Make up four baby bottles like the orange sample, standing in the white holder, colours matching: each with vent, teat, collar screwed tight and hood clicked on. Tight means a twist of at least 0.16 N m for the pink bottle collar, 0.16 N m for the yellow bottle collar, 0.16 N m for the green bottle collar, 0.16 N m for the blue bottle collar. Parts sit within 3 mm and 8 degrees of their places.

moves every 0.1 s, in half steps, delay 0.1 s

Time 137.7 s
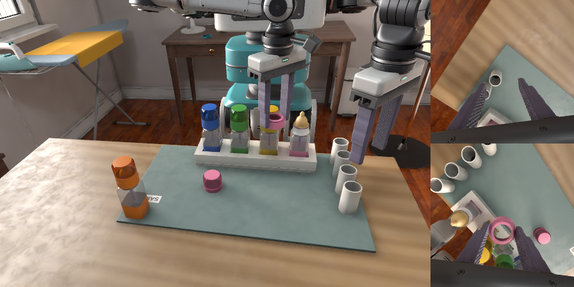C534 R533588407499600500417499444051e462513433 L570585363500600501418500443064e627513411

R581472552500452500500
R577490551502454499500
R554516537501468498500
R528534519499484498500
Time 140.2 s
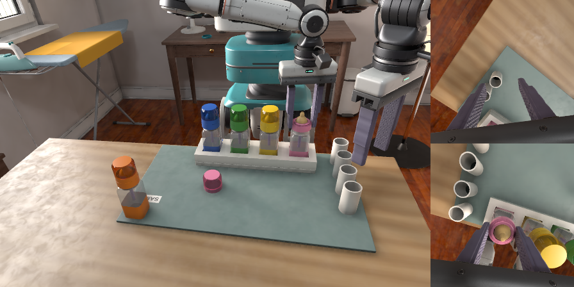C534 R552601420500600500401500514051e480516431 L570585363500600500418500443064e627513411

R500502500500608500500
R500502500500608500500e505480505
R500502500500608500500
R500502500500608500500
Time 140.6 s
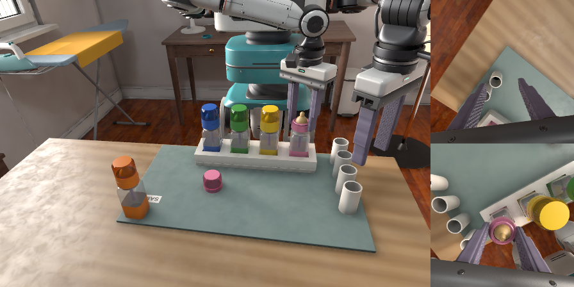C534 R552601420500600500442500581051e481512431 L570585363500600500418500443064e627513411

R500502500500608500500
R500502500499606498500e508480506
R500502500500606500500
R500502500500606500500
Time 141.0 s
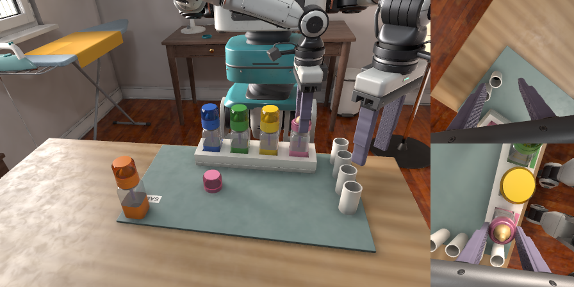C534 R552601419500600500519500598051e483508433 L570585363500600500418500443064e627513411

R500502500500606500500e513474509
R500502500500606500500
R500502500500608500500
R500502500500608500500
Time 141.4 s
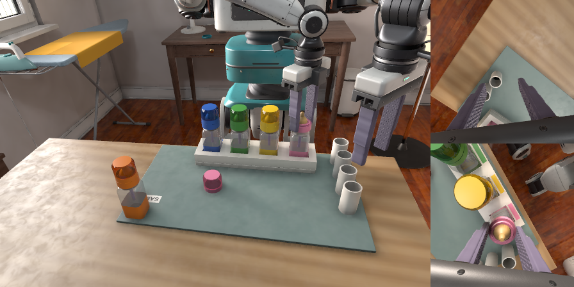C534 R552601419500600500584500555051e485503434 L570585362500600500418500443064e627513411

R500502500500606500500
R500502500500606500500
R500502500500606500500
R500502500500606500500e511484509
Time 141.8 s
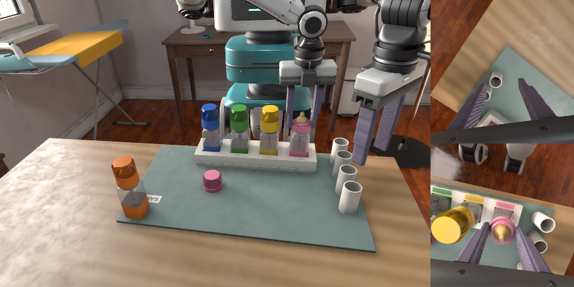C534 R552602419500600500597500477051e489498437 L570585363500600500418500443064e627513411

R500502500500606500500e503496503
R500502500500598500500e502500501
R500502500500562500500
hold
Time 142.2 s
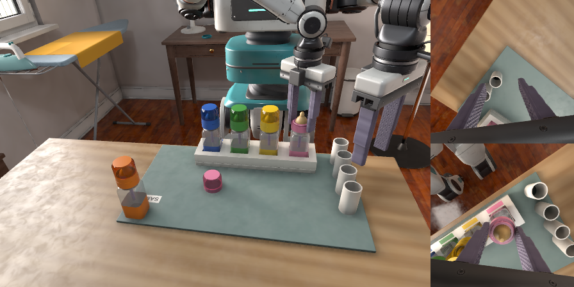C534 R552602419500600500553500415051e490496438 L570585363500600500418500443064e627513412

hold
R500502500500500500500
hold
R500502500500500500513
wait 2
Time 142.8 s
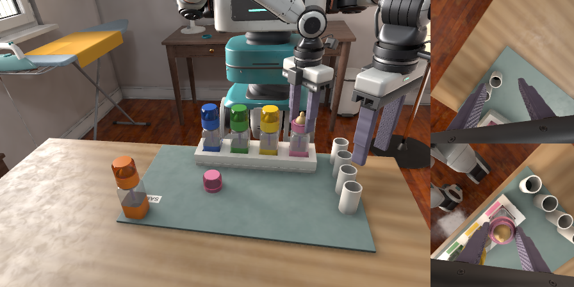C534 R552602419500600500544500410051e491495438 L570585363500600500418500443064e627513412

hold
hold
hold
R502498499500492500500
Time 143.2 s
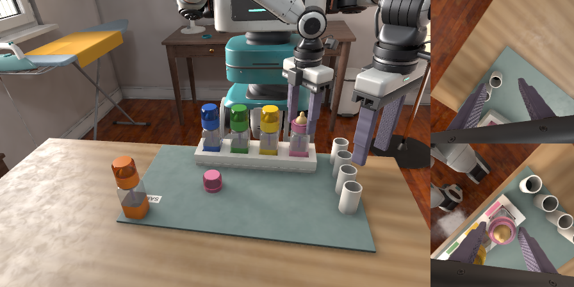C534 R552602419500600500544500410064e491496438 L570585362500600500418500443064e627513412

R502498499500454500500
R500500500500414500500
R500500500500398500500
R500500500500394500500
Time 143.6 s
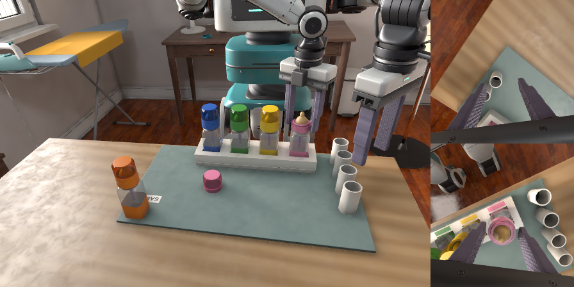C534 R552602420500600500578500437064e489498437 L570585362500600500418500443064e627513412

R500500500500394500500
R500500500499394498500
R500500500499394498500
R500500500500394500500
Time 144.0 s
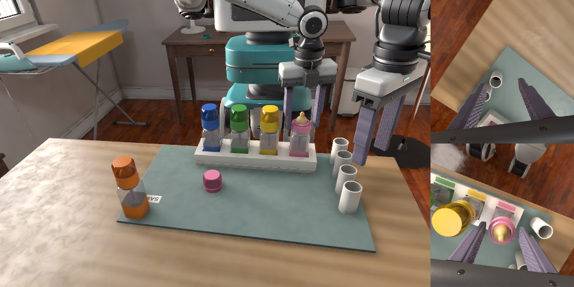C534 R552602419500600500599500512064e485504434 L570585362500600500418500443064e627513412

R500500500500394500500
R500500500498394501500
R500500500500394500500
R500502500500394500500
